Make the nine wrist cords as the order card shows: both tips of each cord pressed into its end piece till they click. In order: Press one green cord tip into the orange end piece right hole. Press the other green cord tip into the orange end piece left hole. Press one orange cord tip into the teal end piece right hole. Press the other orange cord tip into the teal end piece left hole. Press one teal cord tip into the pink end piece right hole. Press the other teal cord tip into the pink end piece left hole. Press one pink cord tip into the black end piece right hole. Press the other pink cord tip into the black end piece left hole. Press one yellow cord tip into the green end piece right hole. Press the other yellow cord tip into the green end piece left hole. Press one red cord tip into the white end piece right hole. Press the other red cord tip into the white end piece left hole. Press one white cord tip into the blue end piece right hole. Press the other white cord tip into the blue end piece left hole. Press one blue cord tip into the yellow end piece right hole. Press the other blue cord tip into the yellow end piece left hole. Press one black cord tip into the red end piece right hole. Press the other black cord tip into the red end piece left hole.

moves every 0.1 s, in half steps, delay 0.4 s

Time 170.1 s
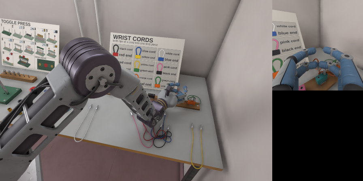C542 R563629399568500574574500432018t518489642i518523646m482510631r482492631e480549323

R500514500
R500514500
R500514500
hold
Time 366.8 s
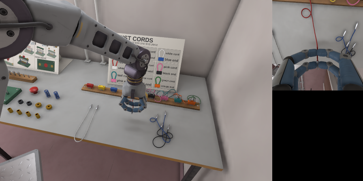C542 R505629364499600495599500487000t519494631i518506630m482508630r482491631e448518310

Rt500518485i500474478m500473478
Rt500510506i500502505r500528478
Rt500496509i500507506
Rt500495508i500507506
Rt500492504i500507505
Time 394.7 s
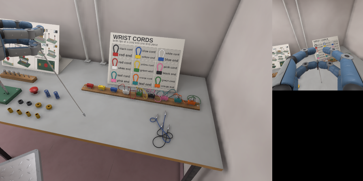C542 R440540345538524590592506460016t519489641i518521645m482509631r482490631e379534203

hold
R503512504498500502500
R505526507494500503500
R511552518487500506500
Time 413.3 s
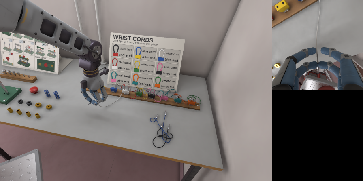C542 R461628374497600496581500442011t519489641i518517642m482509630r482492631e428511308

hold
R519472525509502494500
R538442554521502490500
R560414587534500484500
R573400605541500481500
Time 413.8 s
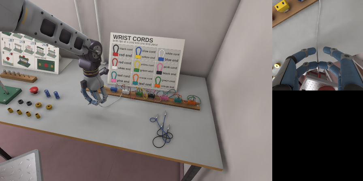C542 R461628374497600496581500442017t519489641i518523645m482509630r482492631e428511308

R575376605545500476500
R567362592545500476500
R545358563543498476500
R527364538539498479500
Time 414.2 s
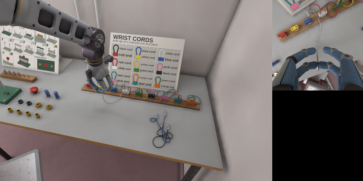C542 R470616387505599512581503442017t519489641i518523646m482509630r482492631e427510306

R512374520537498479500
R507388515533498480500
R502406514530496483500
R503422516524496484500
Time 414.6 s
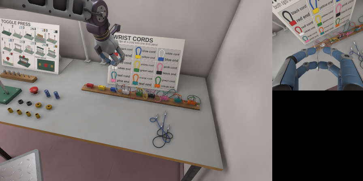C542 R482588404519589540582507444017t519489641i518523646m482509630r482492631e425508301

R502438512522496486500
R499446508520498486500
R499450504518498487500
R499454504516498487500
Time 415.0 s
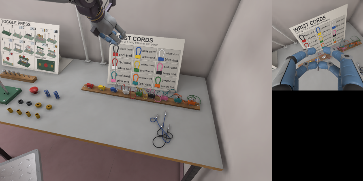C542 R483566408529575559585509447017t519489641i518523646m482509630r482492631e419505290

R498454502518498489500
R498454500518498489500
R496456490516498489500
R494460479514500489500
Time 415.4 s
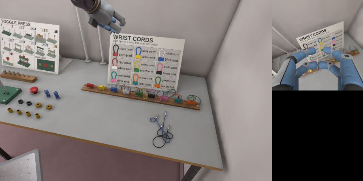C542 R483555410534564569586507450017t519489641i518523646m482509630r482492631e416504285

R492468465511502492500
R488476455507502495500
R484484444504502497500
R480488432502504498500
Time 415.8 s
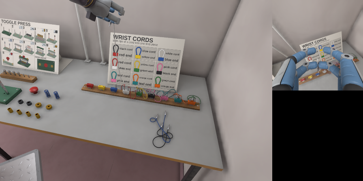C542 R483545409538553576587506452017t519489641i518523646m482509630r482492631e414503280

R476492419502504500500
R474496407502506500500
R470500396502506500500
R468502386504508497500
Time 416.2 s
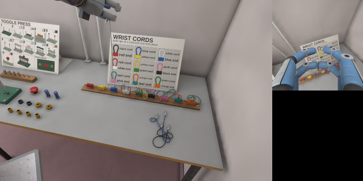C542 R480541399541548578587506451017t519489641i518523646m482509630r482492631e408503271

R465502380504510497500
R468502382505510495500
R469500390505510495500
R473502399507510495500
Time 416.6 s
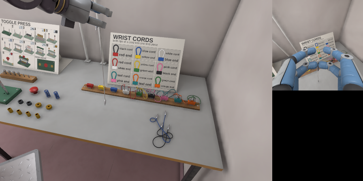C542 R475540380544545577585506447017t519489641i518523646m482509630r482492631e398505254

R475500413507510495500
R479502424505510495500
R483500438505508495500
R487500447505508495500
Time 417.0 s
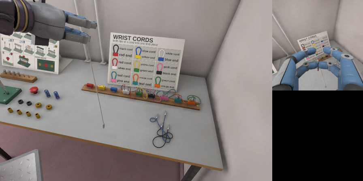C542 R468540356551540576581506442017t519489641i518523646m482509630r482492631e382513235

R491500461504506497500
R493502471502504498500
hold
R499500494
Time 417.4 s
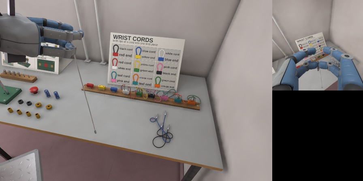C542 R464540342557534575578506438017t519489641i518523646m482509630r482492631e369523224

hold
hold
hold
hold
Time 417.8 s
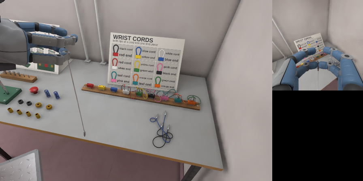C542 R463540337560532574576505436017t519489641i518523646m482509630r482492631e363528220

hold
hold
hold
R500508502498500502500
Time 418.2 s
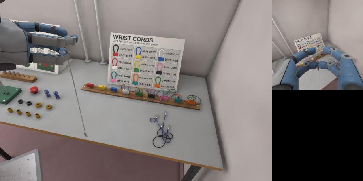C542 R463540337560532573576505436017t519489641i518523646m482509630r482492631e363528221

R501520506497500505500
R505542515491498508500
R508558525488496510500
R514566544484494513500
